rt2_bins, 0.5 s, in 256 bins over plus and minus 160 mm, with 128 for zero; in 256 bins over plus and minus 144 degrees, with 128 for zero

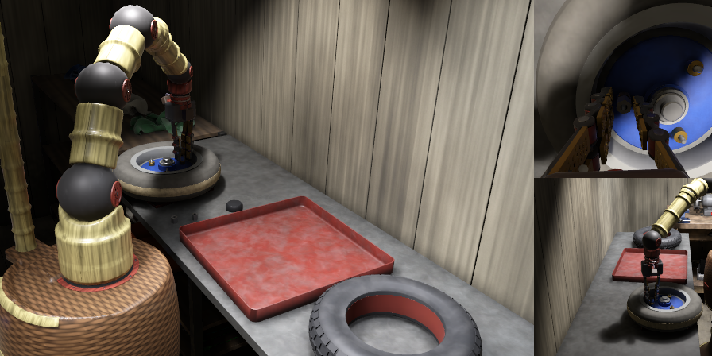R 634 352 110, -1 0 -100, -100 9 0, 25. Base. Camera -600 -960 849, 72 55 -42, 62 -78 3

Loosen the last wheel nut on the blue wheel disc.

0 128 128 128 128 128 121 255 128 128 128
